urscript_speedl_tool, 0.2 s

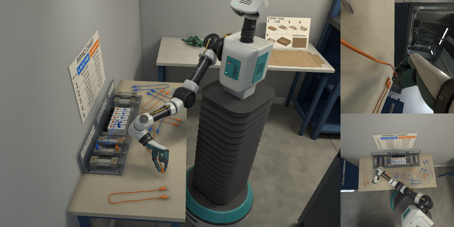R -22 956 805, 11 60 -79, 99 0 14, 2, tips 15 35 124, 16 59 126, 7 45 63, -10 42 56, -22 42 51. Base. Camera 1864, 1 61 79, 100 -2 0

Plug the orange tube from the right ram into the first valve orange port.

speedl(in_tool([-0.009, -0.001, -0.007, 0.00, 0.00, 0.00]), a=5)
rq_move(255)
set_thumb([0.000, 0.007, -0.002])
set_index([0.000, 0.000, 0.000])
set_middle([0.000, 0.000, 0.000])
set_ring([0.000, 0.000, 0.000])
set_little([0.000, 0.000, 0.000])
set_base([0.000, 0.000, 0.00])
